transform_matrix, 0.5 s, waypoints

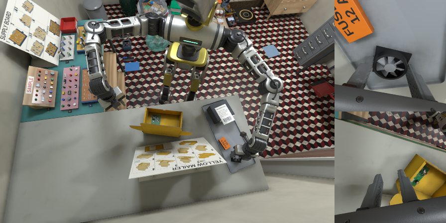R 501 -285 189, -2 14 -99, -78 61 10, 28. L 590 424 25, 24 2 -97, -9 100 0, 59. Base. Camera 722 1 935, -32 -5 -95, -23 97 3
right matrix: -0.620 -0.784 -0.015 0.501 -0.778 0.613 0.138 -0.285 -0.099 0.097 -0.990 0.189; gripper: 0.028
left matrix: -0.966 -0.090 0.241 0.590 -0.088 0.996 0.021 0.424 -0.242 -0.001 -0.970 0.025; gripper: 0.059
base: 0.000 0.000 0.000

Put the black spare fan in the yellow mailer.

left matrix: -0.966 -0.091 0.242 0.567 -0.088 0.996 0.021 0.418 -0.243 -0.001 -0.970 0.115; gripper: 0.057
